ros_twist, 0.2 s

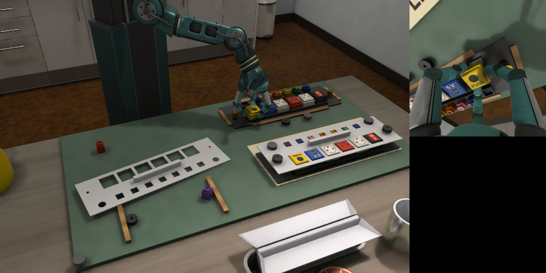R 303 116 793, 2 4 -100, -100 0 -2, 42, tips 0 -31 152, 20 11 150, -29 17 152. Base. Camera 827 -754 1457, -51 61 -61, 77 64 -1

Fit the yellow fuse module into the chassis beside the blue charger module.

twist: {linear: {x: 0.005, y: -0.008, z: 0.064}, angular: {x: 0.00, y: 0.00, z: 0.00}}
gripper: {position: 0.043}
thumb: {thumb_x: 0.000, thumb_y: -0.012, thumb_z: 0.000}
index: {index_x: 0.012, index_y: 0.006, index_z: 0.002}
middle: {middle_x: -0.011, middle_y: 0.000, middle_z: 0.001}
cmd_vel: {linear: {x: 0.000, y: 0.000}, angular: {z: 0.00}}
